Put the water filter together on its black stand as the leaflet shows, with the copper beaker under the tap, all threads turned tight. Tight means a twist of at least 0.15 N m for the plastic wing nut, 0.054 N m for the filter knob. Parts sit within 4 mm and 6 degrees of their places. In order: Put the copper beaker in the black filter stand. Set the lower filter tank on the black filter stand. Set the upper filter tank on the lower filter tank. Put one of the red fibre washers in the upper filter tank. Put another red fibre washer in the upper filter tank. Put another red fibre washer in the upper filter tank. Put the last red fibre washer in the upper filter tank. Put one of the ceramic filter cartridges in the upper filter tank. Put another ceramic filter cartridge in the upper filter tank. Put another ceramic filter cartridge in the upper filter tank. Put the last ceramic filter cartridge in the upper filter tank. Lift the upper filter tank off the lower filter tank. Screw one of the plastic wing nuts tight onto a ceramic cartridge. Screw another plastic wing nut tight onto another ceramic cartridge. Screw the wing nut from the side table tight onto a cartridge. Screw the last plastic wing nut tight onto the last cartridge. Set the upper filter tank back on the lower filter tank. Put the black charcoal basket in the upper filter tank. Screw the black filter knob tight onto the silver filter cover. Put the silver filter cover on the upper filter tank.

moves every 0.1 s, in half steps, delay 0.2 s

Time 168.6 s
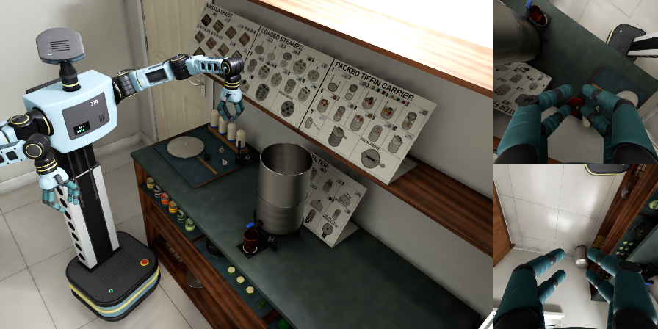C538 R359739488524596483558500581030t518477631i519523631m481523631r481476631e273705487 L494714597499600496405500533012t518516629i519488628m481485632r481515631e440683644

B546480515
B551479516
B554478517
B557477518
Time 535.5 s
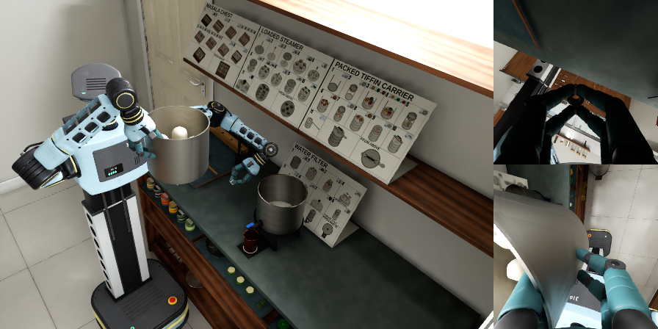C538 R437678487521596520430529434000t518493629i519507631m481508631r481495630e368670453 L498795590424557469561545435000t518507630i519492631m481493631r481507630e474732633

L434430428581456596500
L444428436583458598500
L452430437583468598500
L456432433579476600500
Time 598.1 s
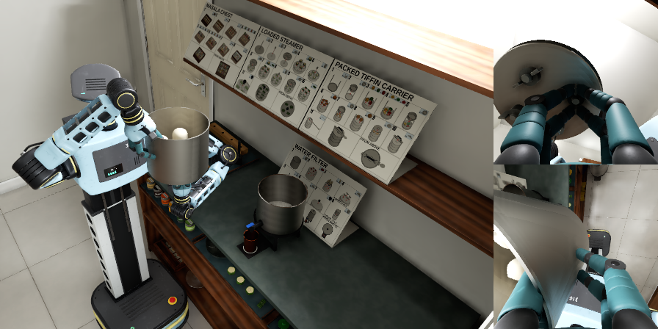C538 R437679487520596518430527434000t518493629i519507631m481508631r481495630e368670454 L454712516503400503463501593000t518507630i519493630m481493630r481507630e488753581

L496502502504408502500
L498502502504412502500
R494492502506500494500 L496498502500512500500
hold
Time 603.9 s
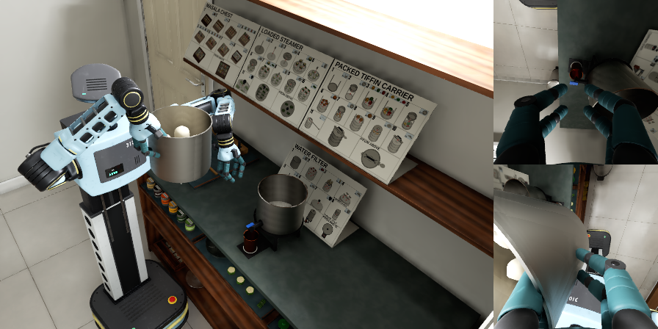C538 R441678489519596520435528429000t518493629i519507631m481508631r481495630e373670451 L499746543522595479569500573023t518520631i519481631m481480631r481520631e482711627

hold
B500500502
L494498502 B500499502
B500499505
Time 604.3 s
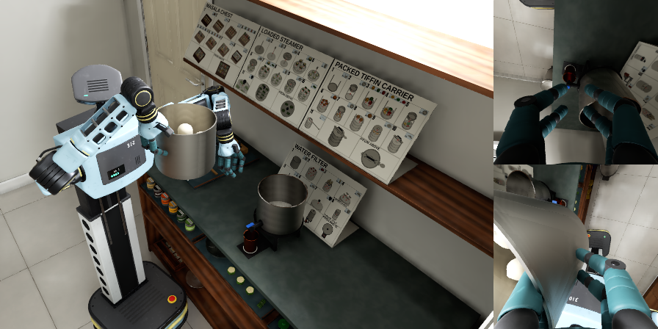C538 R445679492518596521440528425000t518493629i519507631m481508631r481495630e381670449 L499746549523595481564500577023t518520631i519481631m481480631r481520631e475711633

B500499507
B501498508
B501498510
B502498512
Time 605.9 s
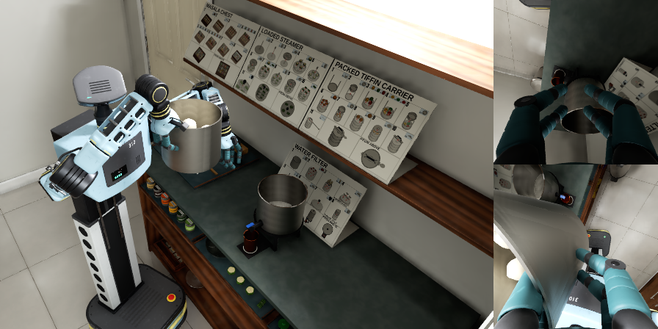C538 R452679498514596523452528417000t518493629i519507631m481508631r481495630e394670446 L497746563525595484551500586023t518520631i519481631m481480631r481520631e461711642

B502497517
B502497517
B501497516
B501497514
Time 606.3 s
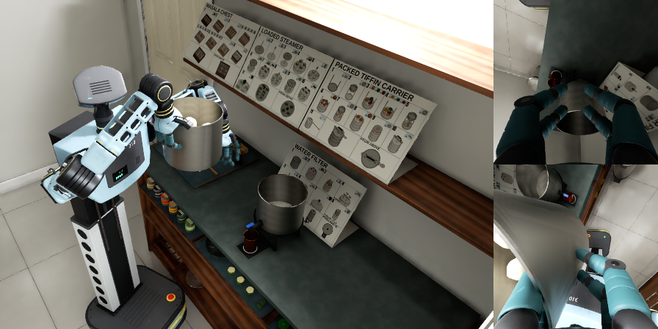C538 R454678500513596524456528414000t518493629i519507631m481508631r481495630e399670446 L496746567526595486547500588023t518520631i519481631m481480631r481520631e456711645

B501497513
B502498512
B501498511
B501498508
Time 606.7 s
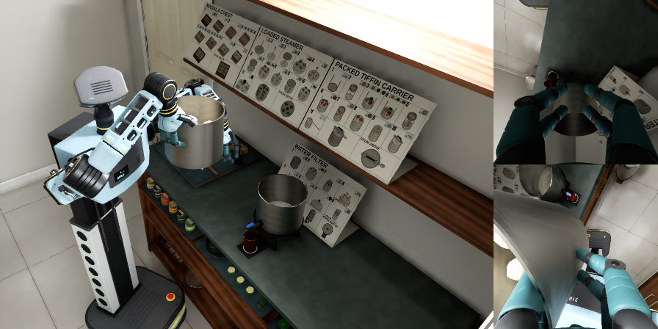C538 R456678503512596525460528413000t518493629i519507631m481508631r481495630e403670445 L495746571527595487543500590023t518520631i519481631m481480631r481520631e452711647

B501498507
B501499505
B500500504
hold
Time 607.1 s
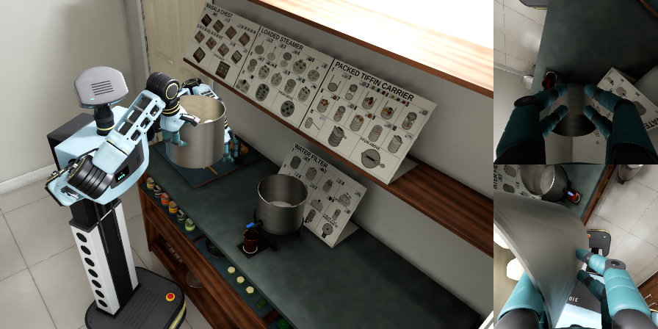C538 R457679503512596525462528412000t518493629i519507631m481508631r481495630e406670445 L494746573527595487541500591023t518520631i519481631m481480631r481520631e449711648

hold
hold
B500499501
B500499502
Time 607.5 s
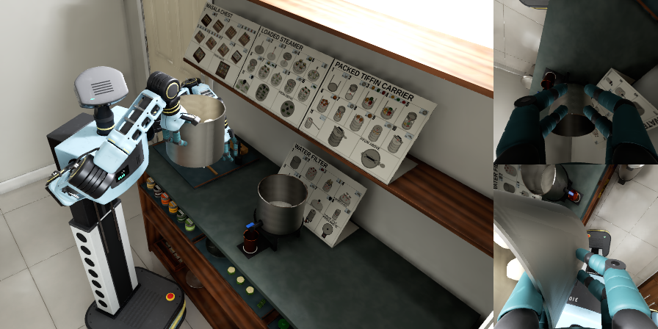C538 R457678504512596525462528412000t518493629i519507631m481508631r481495630e407670446 L494746574527595488541500591023t518520631i519481631m481480631r481520631e448711648

B501499503
B501500503
B501500504
B500499505
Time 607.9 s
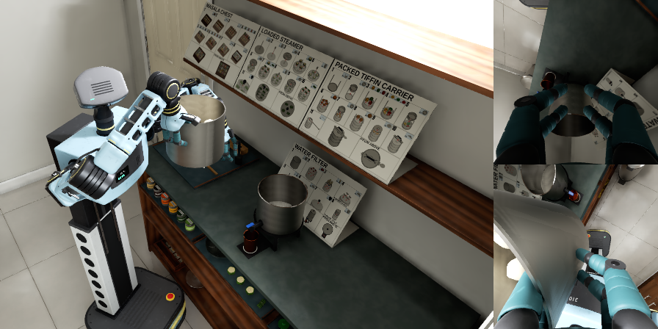C538 R457679504511596525463528411000t518493629i519507631m481508631r481495630e407670445 L494746574527595488540500592023t518520631i519481631m481480631r481520631e448711648

B500499505
B500499505
B501499506
B501498507
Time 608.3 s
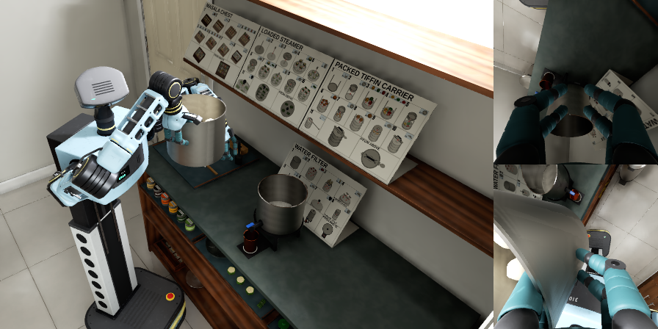C538 R458679505511596525464528411000t518493629i519507631m481508631r481495630e408670446 L493746575527595488539500592023t518520631i519481631m481480631r481520631e446711649

B501498507
B501499507
B501499508
B501498508
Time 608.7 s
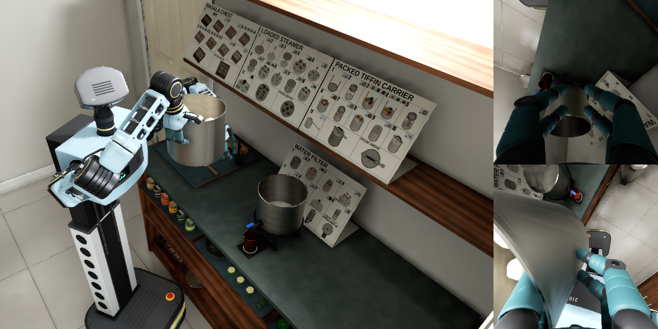C538 R459679506511596525466528410000t518493629i519507631m481508631r481495630e410670445 L493746577528595489537500593023t518520631i519481631m481480631r481520631e445711650

B500498508
R494490496 B501498509
B501499509
B501498509
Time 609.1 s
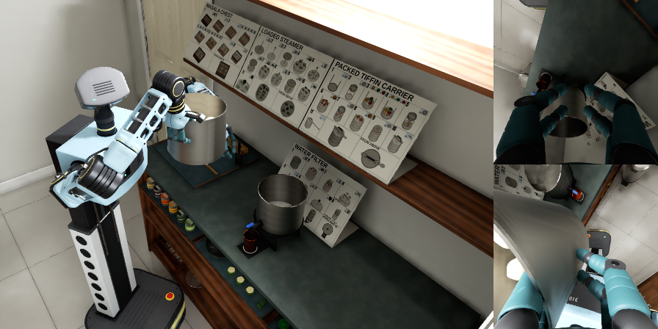C538 R459679507510596526468528409000t518493629i519507631m481508631r481495630e412670446 L492746579528595489535500594023t518520631i519481631m481480631r481520631e442711650

B501498509
B501498510
B501498510
B501498509
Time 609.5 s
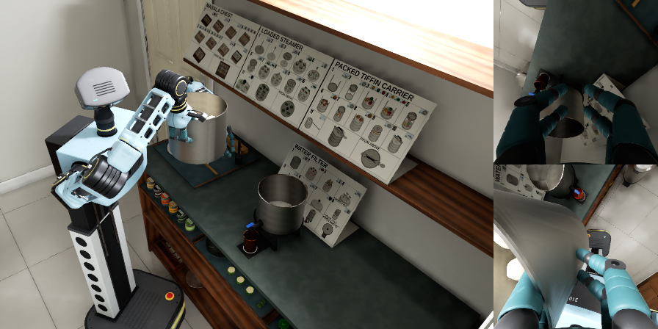C538 R461679508509596526470528409000t518493629i519507631m481508631r481495630e415670446 L491746581528595490533500595023t518520631i519481631m481480631r481520631e439711651

B501498509
B501499509
B501498509
B501498509
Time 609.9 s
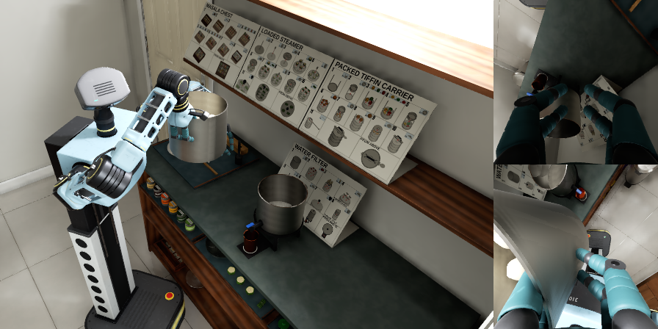C538 R461678510509596526473528408000t518493629i519507631m481508631r481495630e418670446 L490746583528595491530500595023t518520631i519481631m481480631r481520631e436711652

B501498509
B501499509
B501499509
B501498508
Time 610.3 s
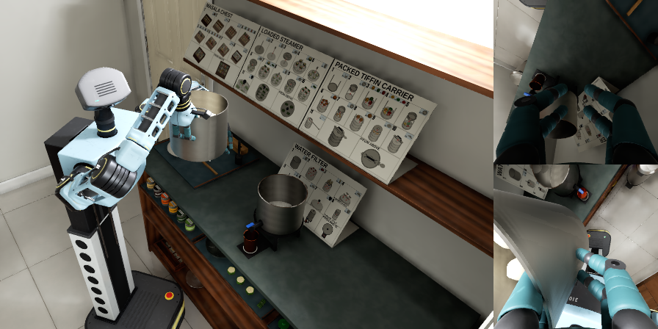C538 R462679511508596526475528407000t518493629i519507631m481508631r481495630e420670446 L489746585529595492527500596023t518520631i519481631m481480631r481520631e434711653

B501498508
B500498507
B500499507
B501499506
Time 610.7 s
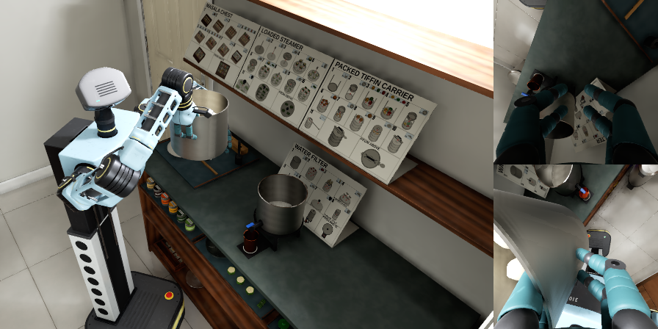C538 R463678513507596527477528407000t518493629i519507631m481508631r481495630e423670447 L488746588529595492525500597023t518520631i519481631m481480631r481520631e431711654

B501499506
B501499505
B500499505
B500499504
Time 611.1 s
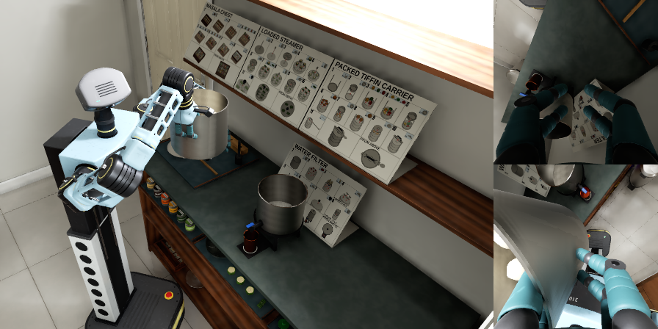C538 R464678514507596527479528406000t518493629i519507631m481508631r481495630e424670447 L487746589529595493523500597023t518520631i519481631m481480631r481520631e429711654

B500499504
B501499503
B501500503
hold
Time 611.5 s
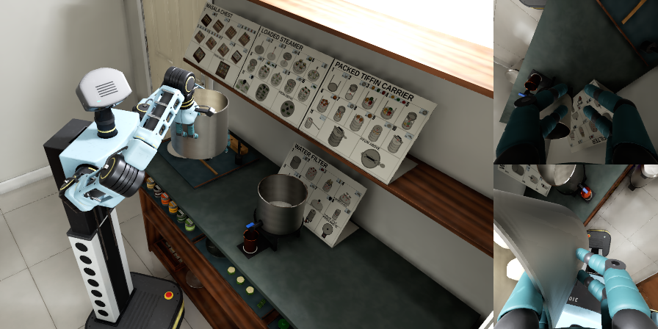C538 R464678514507596527480528406000t518493629i519507631m481508631r481495630e426670447 L486746590529595493522500597023t518520631i519481631m481480631r481520631e427711654

B500500501
hold
B500498507
B502496521
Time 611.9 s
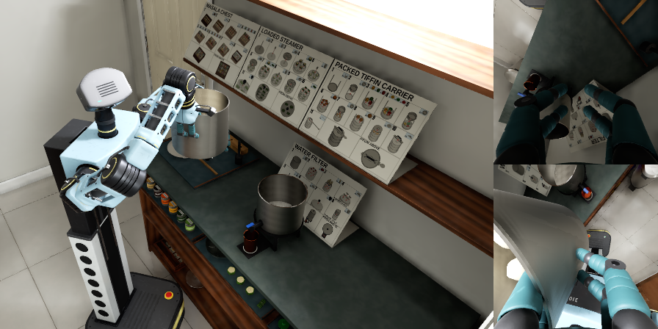C538 R464679515506596527480527406000t518493629i519507631m481508631r481495630e426670448 L487746590529595493522500598023t518520631i519481631m481480631r481520631e427711655

B504492539
B506489554
B507488564
B508487568
